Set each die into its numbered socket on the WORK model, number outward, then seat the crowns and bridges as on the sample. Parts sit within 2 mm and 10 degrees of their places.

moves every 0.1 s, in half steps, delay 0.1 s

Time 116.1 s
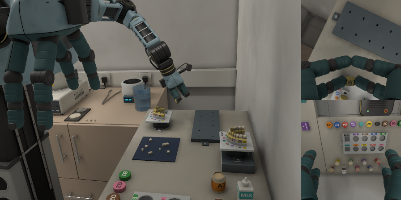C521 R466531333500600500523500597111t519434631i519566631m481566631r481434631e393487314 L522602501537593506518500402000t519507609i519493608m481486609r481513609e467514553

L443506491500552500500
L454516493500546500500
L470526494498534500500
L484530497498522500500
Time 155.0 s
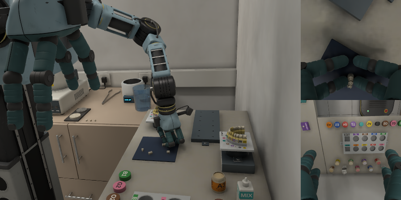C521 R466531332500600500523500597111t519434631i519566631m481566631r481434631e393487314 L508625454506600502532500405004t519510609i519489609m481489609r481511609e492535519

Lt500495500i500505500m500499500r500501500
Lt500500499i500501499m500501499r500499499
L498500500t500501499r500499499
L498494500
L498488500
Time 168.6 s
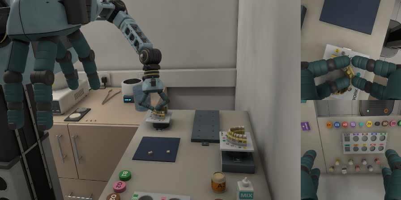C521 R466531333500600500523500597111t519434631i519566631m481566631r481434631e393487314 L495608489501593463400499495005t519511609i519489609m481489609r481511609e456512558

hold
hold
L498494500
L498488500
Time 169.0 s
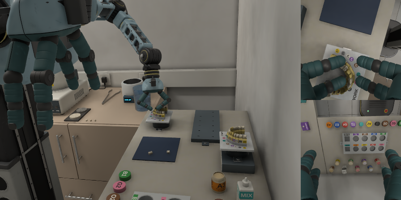C521 R466531333500600500523500597111t519434631i519566631m481566631r481434631e393487314 L495608489501593463400499495015t519516609i519485609m481485609r481515609e456512558

L500478496
L501470484
L506472458502500500500
L512480429504500500500
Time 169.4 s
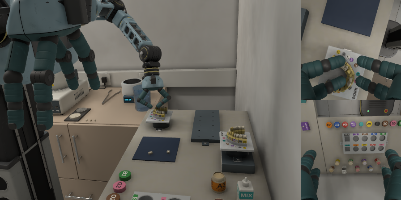C521 R466531333500600500523500597111t519434631i519566631m481566631r481434631e393487314 L495605487501593463400499495015t519516609i519485609m481485609r481515609e455512558

L516490399508500500500e604510454
L519496379510500499500
L521498369512498499500
L521502367512498499500
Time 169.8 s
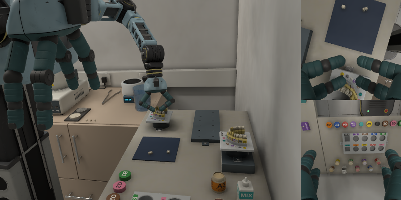C521 R466531333500600500523500597111t519434631i519566631m481566631r481434631e393487314 L498603472500594467400499495015t519516609i519485609m481485609r481515609e468513553

L521512365512498497500
L521528365512498497500
L519548367510500497500
L517566375508500500500e572546358
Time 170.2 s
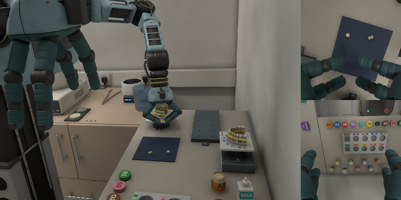C521 R466531333500600500523500597111t519434631i519566631m481566631r481434631e393487314 L502606451501597474400499494015t519516609i519485609m481485609r481515609e488517535

L514572399
L510570427
L504556460500498498500
L501538484
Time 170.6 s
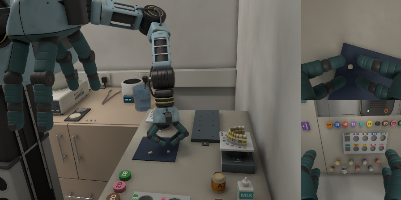C521 R466531332500600500523500597111t519434631i519566631m481566631r481434631e393487314 L504618434501597478400499494015t519516609i519485609m481485609r481515609e498525513

hold
hold
hold
hold
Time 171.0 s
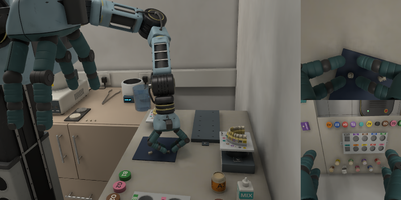C521 R466531332500600500523500597111t519434631i519566631m481566631r481434631e393487314 L504620434501597477400500494015t519516609i519485609m481485609r481515609e498527512

hold
L498500502
hold
L498502502500502500500
L498506502500504500500
L498510502
L498514502
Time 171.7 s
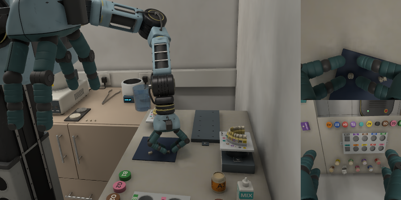C521 R466531332500600500523500597111t519434631i519566631m481566631r481434631e393487314 L504621434501597477400500495015t519516609i519485609m481485609r481515609e498527511

L498512502
L498510502
hold
L498504502
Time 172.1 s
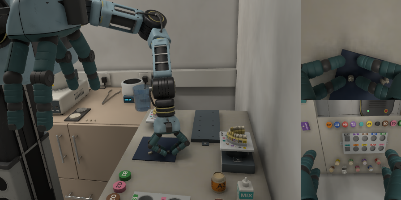C521 R466531332500600500523500597111t519434631i519566631m481566631r481434631e393487314 L504623434501597477400500495015t519516609i519485609m481485609r481515609e498528511

hold
hold
hold
Lt500495500i500505500m500505500r500495500
hold
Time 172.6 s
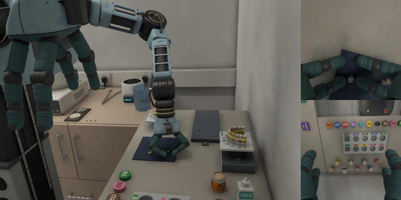C521 R466531332500600500523500597111t519434631i519566631m481566631r481434631e393487314 L504623434501597477400500495015t519515609i519485609m481485609r481515609e498529511

Lm500505500r500495500
Lt500495500i500505500m500505500r500495500
Li500505500m500505500r500495500
Lt500495500m500505500r500495500
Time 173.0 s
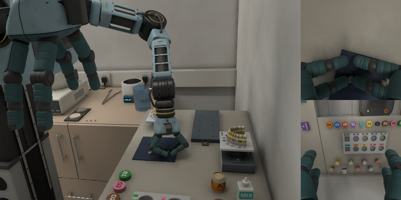C521 R466531332500600500523500597111t519434631i519566631m481566631r481434631e393487314 L504623434501597477400500495004t519510609i519490609m481490609r481510609e498529511

Lt500496500i500504500m500499500r500501500
Lt500500499i500501499m500502498r500498498
L498500502t500501499
L498498502t500499499i500502498m500504498r500496498
L498496502
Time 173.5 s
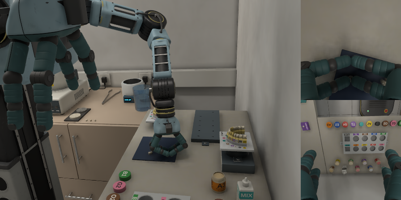C521 R466531332500600500523500597111t519434631i519566631m481566631r481434631e393487314 L504623434501597478400500495000t519507608i519493608m481492609r481508609e498529511

L498494502
L498492502r500496498
hold
hold
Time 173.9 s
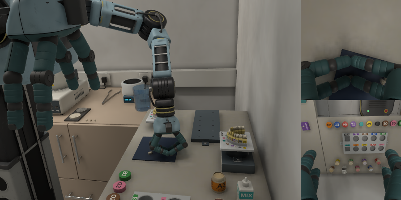C521 R466531332500600500523500597111t519434631i519566631m481566631r481434631e393487314 L504623434501597477400500495000t519506609i519493608m481492610r481508610e498528511

hold
L498496502
L498492502
L498482504
L501462510500498500500
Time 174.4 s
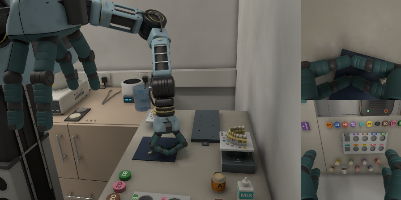C521 R466531332500600500523500597111t519434631i519566631m481566631r481434631e393487314 L504622434501597477400500495000t519506609i519493608m481492610r481508610e498528511

L501440520500492500500
L504422538500480500500
L505412556500468500500
L508420572500458500500
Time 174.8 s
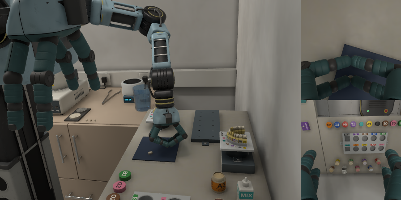C521 R466531332500600500523500597111t519434631i519566631m481566631r481434631e393487314 L505613437503597478401500489000t519506609i519493608m481492610r481508610e497522519

L508436580500454500500
L511460586500450500500
L511478588500450500500
L511490588500448500500
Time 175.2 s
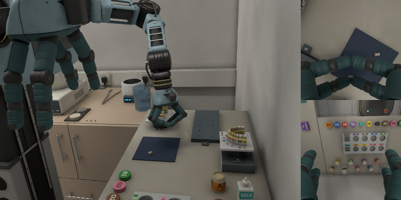C521 R466531333500600500523500597111t519434631i519566631m481566631r481434631e393487314 L507603450508597479406500465000t519506609i519493608m481492610r481508610e491518532

L509496588500450500500e453486561
Re500494502 L509500588502450502500
L509500588502450500500
L507500590500448500500
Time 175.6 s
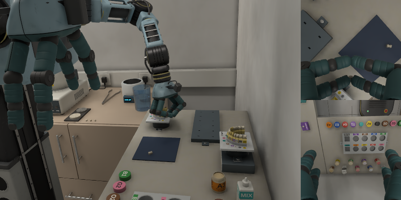C521 R466531333500600500523500597111t519434631i519566631m481566631r481434631e393487314 L509602463514597482419500441000t519506609i519493608m481492610r481508610e483516541

L507500590500448500500
L507500592500448500500
L507500592502450500500
L507500590502450500500
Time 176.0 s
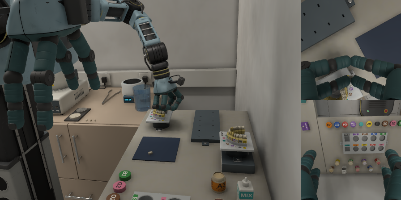C521 R466531333500600500523500597111t519434631i519566631m481566631r481434631e393486314 L510602476518597485436500423000t519506609i519493608m481492610r481508610e476515548

L505500590502450500500
L505500588500450500500
L505500582500450500500
L504502568500452500500
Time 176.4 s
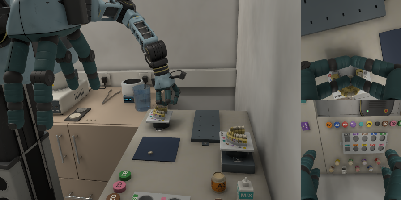C521 R466531333500600500523500597111t519434631i519566631m481566631r481434631e393486314 L511603490521597491459500409000t519506609i519493608m481492610r481508610e466513554

L503504550502456500500
L500512530502468500500
L499518514500480500500
L498520506500490500500
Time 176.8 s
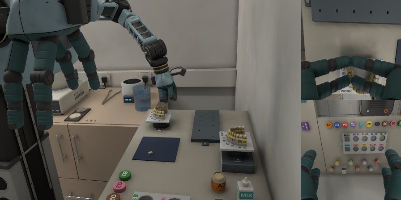C521 R466531333500600500523500597111t519434631i519566631m481566631r481434631e393486314 L512604499522597496484500401000t519506609i519493608m481492610r481508610e462513556

L498516502
hold
hold
hold
